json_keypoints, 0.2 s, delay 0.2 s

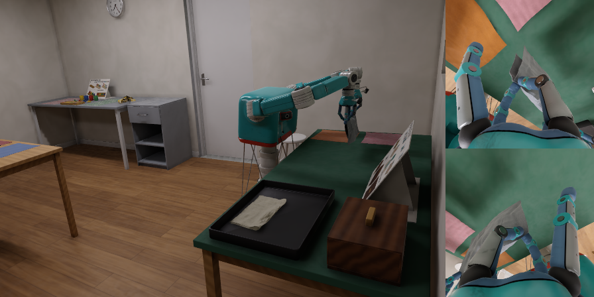R 506 -114 209, 1 0 -100, -99 -10 -1, 0, tips 0 0 120, 82 0 120, 0 11 120, -75 0 122. L 491 102 209, 0 -1 -100, 99 11 0, 0, tips 0 5 120, 76 0 122, 0 -7 120, -75 0 122. Base. Camera 891 -1911 635, -52 80 -29, 85 52 -8
{"right": {"points": [505.1, -113.6, 329.0, 516.1, -113.0, 209.1, 496.2, -115.0, 208.9], "thumb": [0.0, -0.3, 119.7], "index": [81.9, 0.0, 119.5], "middle": [0.0, 11.2, 120.0], "ring": [-75.4, 0.0, 121.9]}, "left": {"points": [491.0, 103.1, 328.8, 501.1, 103.4, 208.8, 481.3, 101.3, 208.8], "thumb": [0.0, 4.6, 119.9], "index": [75.7, 0.0, 121.6], "middle": [0.0, -7.2, 120.4], "ring": [-75.0, 0.0, 121.8]}, "base": [0.0, 0.0, 0.000]}

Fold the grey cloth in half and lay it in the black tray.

{"right": {"points": [507.5, -113.8, 327.5, 518.4, -113.1, 207.6, 498.5, -115.1, 207.5], "thumb": [0.0, 22.6, 98.4], "index": [84.2, 0.0, 117.3], "middle": [0.0, -23.0, 87.9], "ring": [-75.0, 0.0, 122.0]}, "left": {"points": [493.5, 103.3, 327.4, 503.5, 103.5, 207.4, 483.6, 101.4, 207.4], "thumb": [0.0, -19.2, 99.4], "index": [76.3, 0.0, 121.3], "middle": [0.0, 27.9, 85.2], "ring": [-75.1, 0.0, 121.7]}, "base": [-31.1, 0.1, -0.001]}
